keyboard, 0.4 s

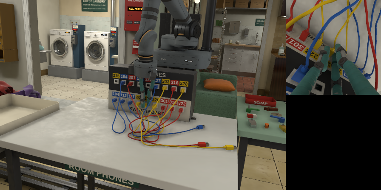R 25 329 1075, 4 99 15, -48 15 -87, 18. Base. Camera 396, 1 26 97, 100 -5 0

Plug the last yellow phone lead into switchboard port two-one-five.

> a8 r3 s16 k2 j1 x8
